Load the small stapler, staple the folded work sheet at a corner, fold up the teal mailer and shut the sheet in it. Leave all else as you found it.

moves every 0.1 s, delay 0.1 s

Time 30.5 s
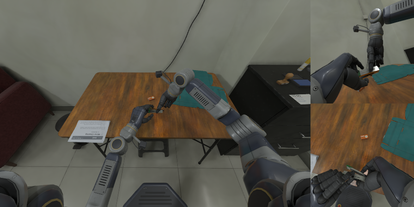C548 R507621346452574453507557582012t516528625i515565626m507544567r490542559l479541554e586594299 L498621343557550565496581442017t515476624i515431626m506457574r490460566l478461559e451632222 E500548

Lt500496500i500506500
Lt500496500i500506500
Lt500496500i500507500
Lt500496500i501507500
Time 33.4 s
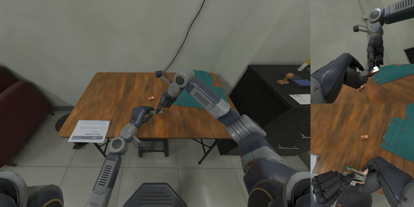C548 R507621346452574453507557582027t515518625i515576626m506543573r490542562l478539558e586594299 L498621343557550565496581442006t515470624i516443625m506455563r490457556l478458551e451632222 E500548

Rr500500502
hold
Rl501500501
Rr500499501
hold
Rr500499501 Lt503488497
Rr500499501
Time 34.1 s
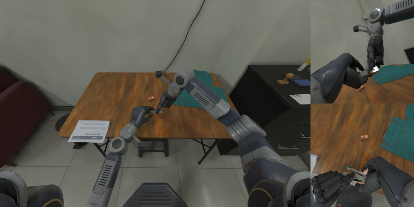C548 R507621346452574453507557582027t515518625i515576626m506543574r490541565l479539560e586594300 L498621343557550565496581442006t515470624i516443625m506455563r490457556l478458551e451632222 E500548

hold
R504493503
R510484509
R509479514502499500500
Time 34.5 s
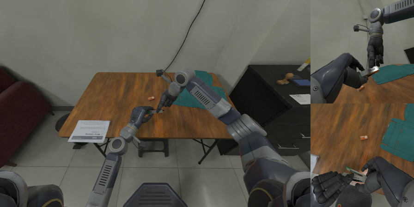C548 R508619348452574453507557582027t515518625i515576626m506543574r490540566l479539560e586594300 L498621343557550565496581442006t516470624i516443625m506455563r490457556l478458551e451632222 E500548

R502480515506498500500 L499499498
R490488512510496500500e497490506 L497499498
R478497508514494500500e494497504 L495500499498500500500
R471504505515494500500e491503503 L491502501495499501500
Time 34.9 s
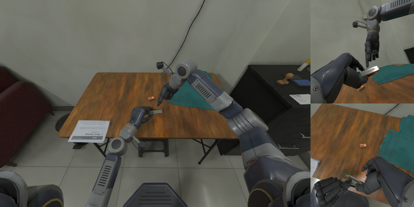C548 R507613354454579459503547588027t515518625i515576626m506543574r490540566l479539560e586588303 L497621343557550565495581441006t516470624i516443625m506455563r490457556l478458551e451632221 E500548

R469507504515494501500 L486504503492497501500
R470507504516494501500 L481506505489496501500
R470507503516494501500 L476508507486496501500
R470507503515494500500 L473510508483495502500t501488497
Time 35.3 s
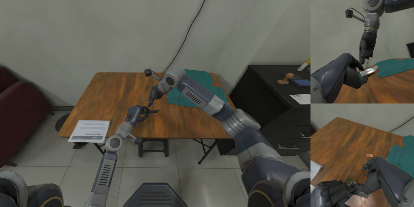C548 R494616357457587475494525597027t515518625i515576626m506543574r490540566l479539560e581590304 L491624345553560560497572431006t516470624i516443625m506455563r490457556l478458551e452632222 E500548

R471506503515494500500 L471510508482494502500
R475506503514495501500e491503501 L471510508482494502500
R480505502511496501500 L471511508483494502500
R487503501507497500500 L471510508483494502500
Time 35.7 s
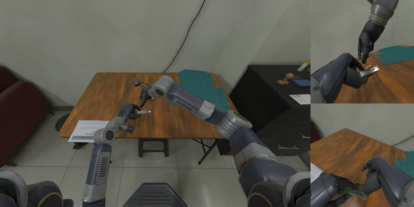C548 R482619359458590490485504599027t515518625i515576626m506543574r490540566l479539560e577593304 L478629348547576545502551414006t516470624i516443625m506455563r490457556l478458551e452633230 E500548

R495501500 L472510508482494502500
L472510509482494503500
L472510509483495503500
L472511509483495502500
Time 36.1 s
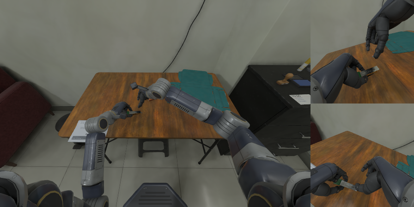C548 R480620360459591493483500599027t515518625i515576626m506543574r490540566l479539560e575593304 L465635352541587527509526404006t516470624i516443625m506455563r490457556l478458551e449634242 E500548

L472511508483495502500
L477515507486496502500
L483521505490497502500
L491523502494498501500
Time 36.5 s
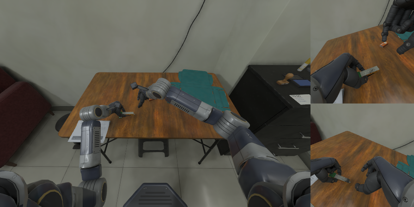C548 R480620360459591493483500599027t515518625i515576626m506543574r490540566l479539560e575593304 L453642355537592509515503401006t516470624i516443625m506455563r490457556l478458551e445632255 E500548

L497521500
L500516499
L501511499
L501506499
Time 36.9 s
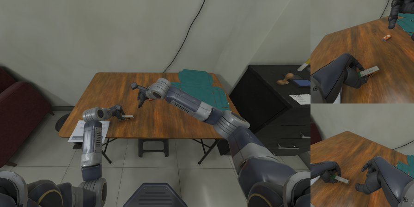C548 R480620360458591493483500599027t515518625i515576626m506543574r490540566l479539560e575593304 L452651355537593506516500401006t516470624i516443625m506455563r490457556l478458551e445633255 E500548

hold
L500500499
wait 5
R501500499 L501499499
hold
hold
Lt501489497i502510497
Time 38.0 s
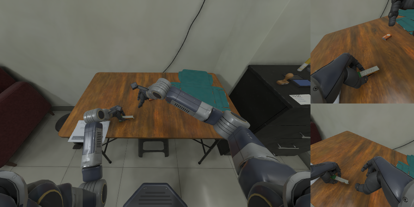C548 R480620360458591493483500599027t515518625i515576626m506543574r490540566l479539560e575594304 L452652355537593506516500401005t516470624i516443625m506455563r490457556l478458551e445633254 E500548

Lt500495499i501505499
Lt500501500i500500499
Lt500502500i499499500
Lt500503500i499498500
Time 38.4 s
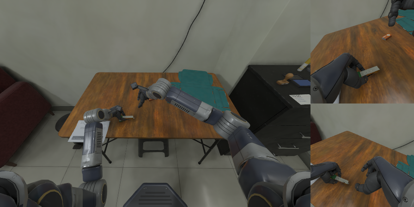C548 R480620360458591493483500599027t515518625i515576626m506543574r490540566l479539560e575594304 L452652355537593506516500401008t515471624i516441625m506455563r490457556l478458551e445633254 E500548

Lt500503500i499496500
Lt500508500i499489500m500501503r500501502l500501502
Lt500509500i500486500m500500504r500501504l500501503
Lt500506500i500489500m500503506r500503505l501503504
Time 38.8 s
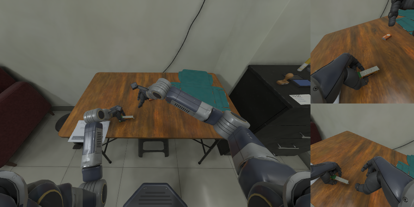C548 R480620360458591493483500599027t515518625i515576626m506543574r490540566l479539560e575594304 L452652355537593506516500401016t515477624i515434626m506456564r490458557l478459552e445633254 E500548

Lm500501507r500501506l501501505
Lm500500506l500500503
Lm500499505r500499503l500500503
Lr500500502
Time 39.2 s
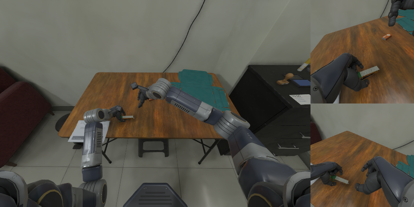C548 R480620360458591493483500599027t515518625i515576626m506543574r490540566l479539560e575594304 L452652355537593506516500401024t515481624i515426626m506457573r490459564l478460557e445633254 E500548

Lr500500502l500500502
Ll500500502
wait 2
L500485499m500499501
L500470499
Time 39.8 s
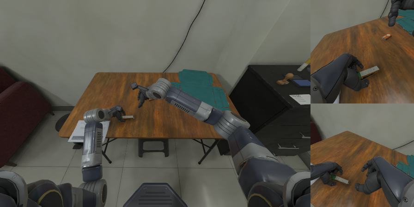C548 R480620360458591493483500599027t515518625i515576626m506543574r490540566l479539560e575594304 L452651355537593506516500401024t515481624i515426626m506457574r490459566l478461560e445632255 E500548

L501464500
L501468499
L500481499
hold
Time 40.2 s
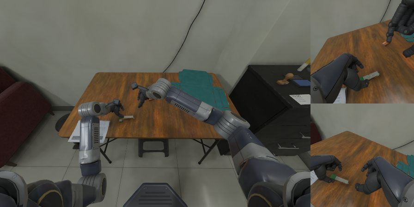C548 R480620360458591493483500599027t515518625i515576626m506543574r490540566l479539560e575594304 L452637355537593506516500401025t515481624i515426626m506456575r490459566l478461560e443631261 E500548

L501499499
hold
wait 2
Lt504498501i500497500m500501501
Lt529484498i500485499m499499514r500501507l501500501
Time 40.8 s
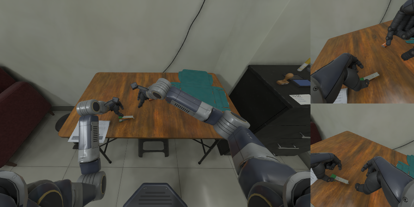C548 R480620360458591493483500599027t515518625i515576626m506543574r490540566l479539560e575594304 L452637355537593506516500401025t515481624i515425626m506456575r490459566l478461560e443631261 E500548

Lt548463486i503454490m497470546r498493532l500502513
Lt547444468i508444480m497417543r494453553l493480539
Lt520436456i508454477m499399514r491408533l481436537
Lt495449461i509474480m501424485r493409502l480421513
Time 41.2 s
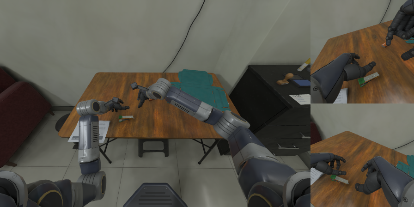C548 R480620360458591493483500599027t515518625i515576626m506543574r490540566l479539560e575594304 L452637355537593506516500401035t572426596i522369609m503383625r484416621l473441600e443631261 E500548

Lt485471478m501469482r499444482l486438487
Lt492491494i502499499m500494495l497478488
Lt496506506i494522518m499520512r501505504l500494495
Lt493521513i490555529m500567515r502543517l502518511
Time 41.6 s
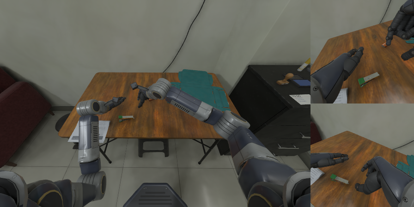C548 R480620360458591493483500599027t515518625i515576626m506543574r490540566l479539560e575594304 L452637355537593506516500401024t559400577i525364605m504357612r483362605l459382590e443631261 E500548

Lt482535512i492581522m501596483r505586498l511559509
Lt471544501i497569508m502578457r507585461l517577480
Lt473537495i501543497m501537457r505552451l514557462
Lt480524493i501516497l509520462
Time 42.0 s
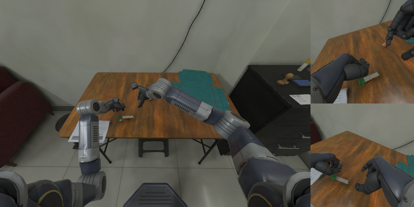C548 R480620360458591493483500599027t515518625i515576626m506543574r490540566l479539560e575594304 L452637355537593506516500401000t532444585i517447626m505455584r490458580l474459578e443631261 E500548

Lt492509497l503502483
Lt497502497i500503499m501500495r500501494l501500494
R498500499t500502500i500497500 L499500499502502500500t499501498r500500495l501500498
R494502498 L496501498505505500500
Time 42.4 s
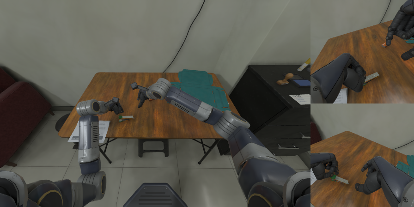C548 R480620360459591493483500599027t515518625i515576626m506543574r490540566l479539560e575594304 L452637355537593506516500401000t524455583i517452625m506457577r490460569l477461561e443631261 E500548

R490504497500499500500i500498499 L494503496508509500500
R488505496 L492504496511512500500t499500499m500500499
R487506496500499500500 L491504496513513500500t499500499
R486507497 L491505496513513500500t499500499
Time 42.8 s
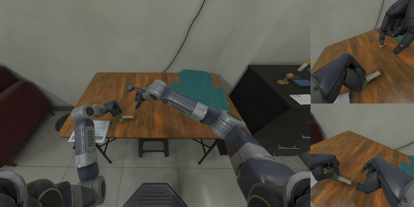C548 R475622359459591492482501598024t515520625i515573625m506543574r490540566l479539560e572594305 L449638354538591513501514401000t522456581i517453624m506456575r490460567l478461560e443632256 E500548

R485508496501498501500 L491506495513514500500
R484508496 L490505495513514500500
R483508495500498500500 L490505496513514500500
R483508496e487498504 L490505496512514500500
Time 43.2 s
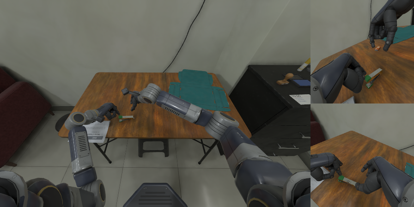C548 R467627357459591491479500598024t515520625i515574625m506543574r490540566l479539560e566595305 L444641353543587524478535409000t521456580i517453624m506456574r490460567l478461560e444633252 E500548

R483508496500498500500e487498503 L491505496512514500500
R483508495e486500501 L491505496513514500500
R483508495500499500500e486500501 L491505496513514501500
R483508495500498500500 L491505496513514501500
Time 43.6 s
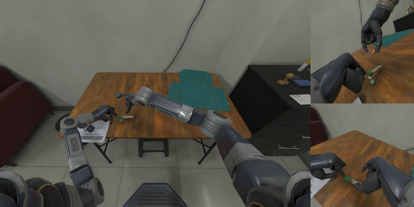C548 R460630356459591490477501597024t515520625i515574625m506543574r490540566l479539560e561595306 L441643352548583530462550422000t521456580i517453624m506456574r490460567l478461560e442632254 E500548

R484507496 L491505496513514500500
R486507496500499500500 L491505496513514500500
R487507496501499500500 L491505496512514500500
R488506497501499501500 L491505496512514501500
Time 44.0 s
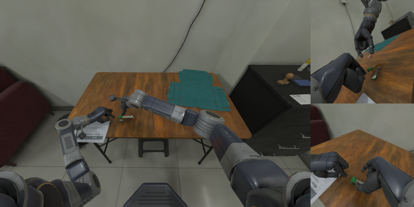C548 R452634354459591489475500597024t515520625i515574625m506543574r490540566l479539560e554595306 L436645351556575535446565446000t521456580i517453624m506456574r490460567l478461560e436630260 E500548

R490505497500499501500 L492504497511512501500
R492503497500499500500 L494503498508509500500
R495502498 L497501498505506500500
R498500498 L499500498
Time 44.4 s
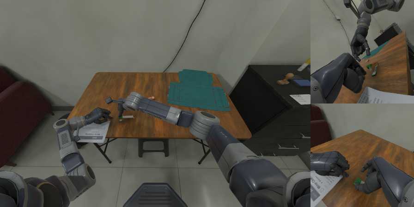C548 R448636353459591489474500596024t515520625i515574625m506543574r490540566l479539560e551595306 L434647350561571536439571463000t521456580i517453624m506456574r490460567l478461560e431627265 E500548

L501500499501501500500
L501499499
Le496499499
hold
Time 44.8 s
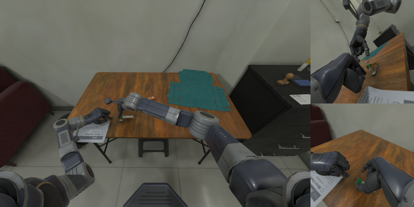C548 R448636353459591489474500596024t515520625i515574625m506543574r490540566l479539560e550595306 L433647350561570536439571465000t521456580i517453624m506456574r490460567l478461560e430627265 E500548

hold
hold
R501506499 L510505502
R501513499 L519510504
